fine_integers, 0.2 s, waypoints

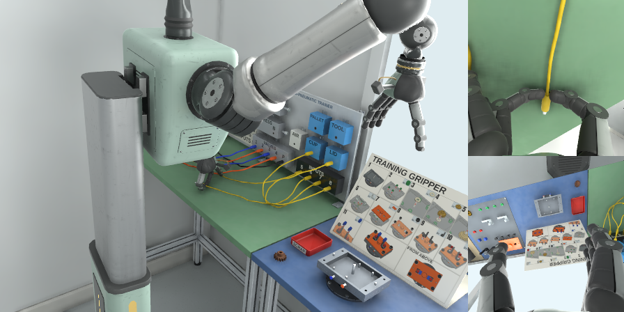R 478 -312 1337, 0 0 -100, 0 100 0, 126, tips 0 -75 145, 23 74 147, 0 74 147, -23 74 147. L 332 387 860, 0 9 -100, -78 -62 -6, 5, tips 0 14 128, 23 -103 129, 0 -9 130, -23 -100 132. Base. Camera -353 -964 1707, 47 78 -42, 87 -49 6
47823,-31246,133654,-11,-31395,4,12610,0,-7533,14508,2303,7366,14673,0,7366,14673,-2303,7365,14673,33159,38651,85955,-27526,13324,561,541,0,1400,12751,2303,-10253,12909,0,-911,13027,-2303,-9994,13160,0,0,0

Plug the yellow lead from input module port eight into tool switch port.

47863,-31187,133661,-11,-31386,7,12610,0,-7528,14510,2303,7361,14675,0,7360,14675,-2303,7360,14675,33142,38728,85606,-27500,13312,572,0,0,507,12248,2303,-9703,13359,0,684,11874,-2303,-9795,13309,16,2,0
